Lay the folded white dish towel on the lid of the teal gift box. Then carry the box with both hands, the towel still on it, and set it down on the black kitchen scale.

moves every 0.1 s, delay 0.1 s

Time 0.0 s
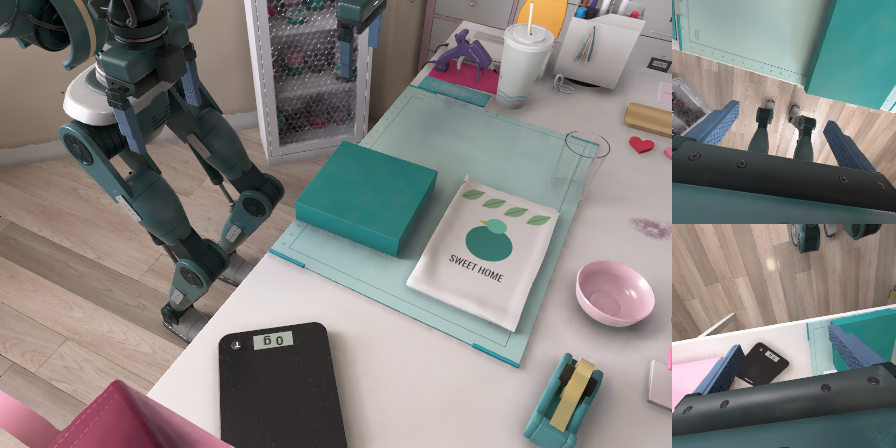C547 R439617404500600501544499590110e365555399 L509637482499600500456500410110e507596556

hold
R502502498499497497500 L499500500498499500500
R504506496498491493500 L498500500495499501500
R506510493497485489500 L497500501492498502500
R508513490496480485500 L496501501490497502500
R510515489496477482500 L495501501488497503500
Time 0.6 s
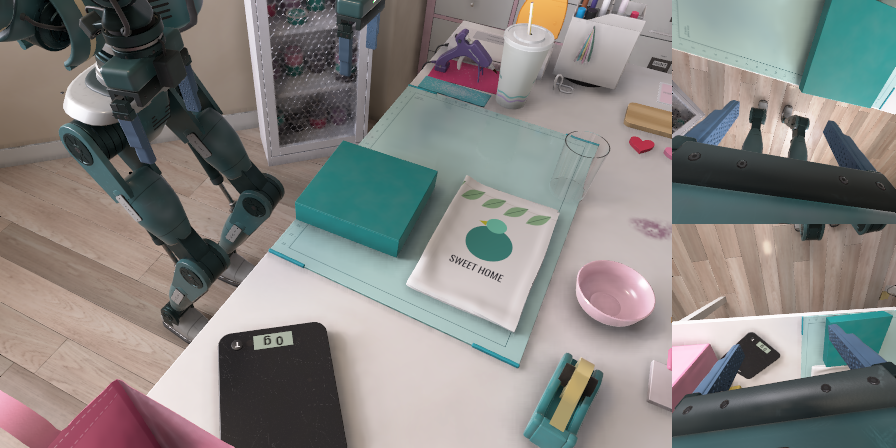C547 R441620402512599499530497595110e362560396 L508637482498600492458492409110e507598559

R510515490496476481500 L494500500487497503500
R510514490496478482500 L495500501487497503500
R509513491496479483500 L496500501489497502500
R508513492495481485497 L496500501489497502500
R508512493492483486500e501591492 L496500500490497502500
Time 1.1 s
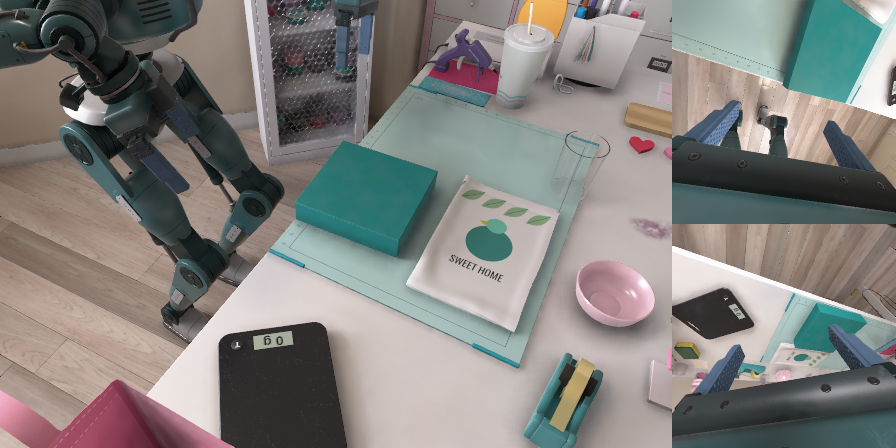C547 R447627397544590504488501599110e350588387 L505638483495595470464470411110e507603571

R508511493490485486500e508588500 L497500501490497502500
R507513491489486485500e504577511 L496500501489498503500
R508513490487484483500e500567519 L495500501488497503500
R510512490485483481495e497556524 L495499502487497503500
R514512491484483480500e498547525 L495500502487497503500
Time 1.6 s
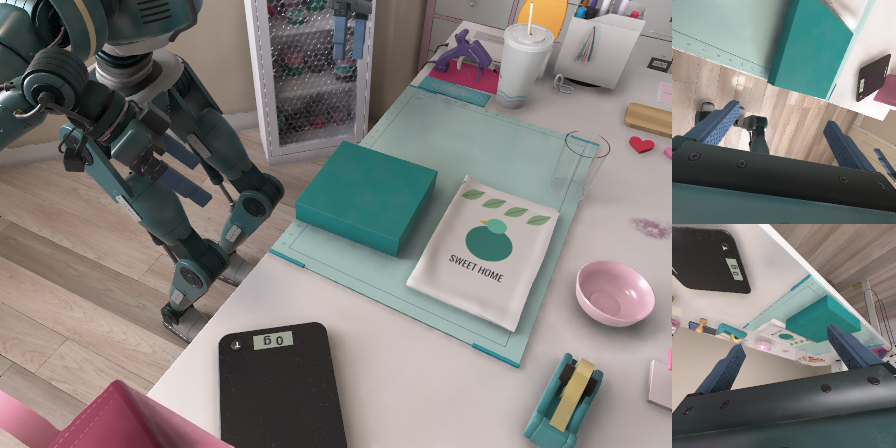C547 R452634392570571505462532587102e351636392 L503638483493586449471449419110e504609584

R519509491484483482497e501533518 L495499502487497503500
R525506492483483485500e507518508 L495499502487496502500
R529504493480483491495e512501495 L495499502486496503500
R532503493476485498500e518484483 L496498502486497503500
R536501493473487503496e525475476 L496499502486497503500
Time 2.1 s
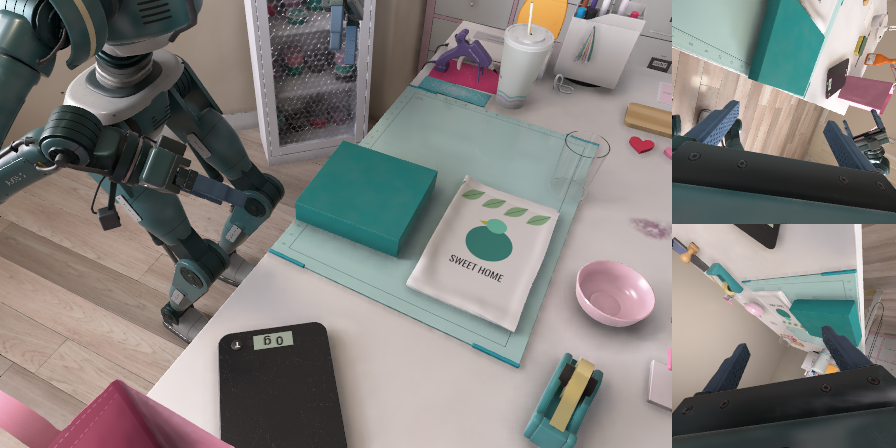C547 R464637389583555508451563560094e353644396 L500637484493572431479431431110e499613594

R540499492472488505500e536478477 L496499502486496503500
R543498492472488505495e547489483 L495499502486496503500
R545497492472488505500e553498490 L495498502487497503500
R548495493472487505496 L495498502487497503500
R548494493472487505500 L496498503486497502500
